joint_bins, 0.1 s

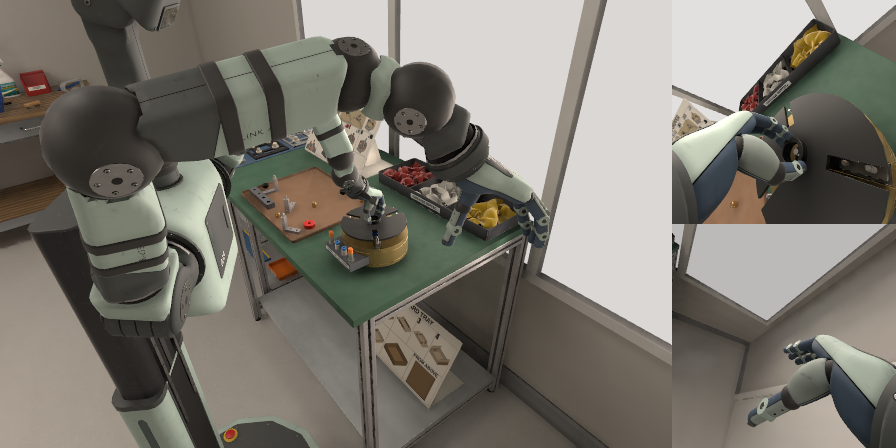R joints 168 24 26 92 45 -36 -29, 525 -250 458, 0 0 -100, 100 0 0, 81, tips 13 -10 103, 18 89 104, 3 89 105, -11 90 102. L joints 135 -1 -12 124 16 17 44, 455 351 117, 0 0 -100, -67 -74 0, 30, tips 13 -17 104, 20 -60 105, 6 -61 105, -9 -36 47. Torso joints 797. Base. Camera 336 -665 762, 1 84 -54, 100 -6 -7

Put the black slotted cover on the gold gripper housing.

128 128 128 128 128 128 128 255 128 128 128 128 128 128 128 128 128 128 128 128 127 128 128 127 128 128 129 49 128 128 128 128 128 128 128 128 128 128 128 128 128 128 128 128
